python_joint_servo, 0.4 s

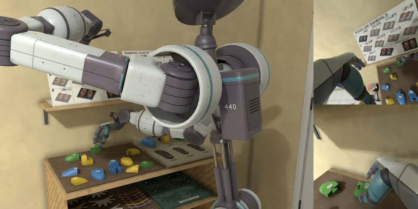R joints 47 24 -24 67 44 -49 34, 894 -216 64, 14 54 -83, 97 -25 0, 33, tips 21 21 153, 22 95 155, 9 54 92. L joints 118 41 -89 113 73 -86 73, 648 67 519, 0 0 -100, -100 0 0, 119, tips 22 14 152, 30 -130 154, 6 -130 154. Torso joints 558. Camera -485 877 688, 63 -75 -22, -77 -64 0
right.servo_j([0.814, 0.416, -0.427, 1.176, 0.764, -0.847, 0.596])
right.gripper.move(0.033)
right.move_thumb(0.021, 0.021, 0.153)
right.move_index(0.022, 0.095, 0.155)
right.move_middle(0.009, 0.054, 0.092)
left.servo_j([2.065, 0.714, -1.547, 1.975, 1.282, -1.498, 1.269])
left.gripper.move(0.119)
left.move_thumb(0.022, 0.014, 0.152)
left.move_index(0.030, -0.130, 0.154)
left.move_middle(0.006, -0.130, 0.154)
torso.move(0.558)

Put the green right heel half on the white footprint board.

right.servo_j([0.804, 0.402, -0.430, 1.132, 0.768, -0.805, 0.566])
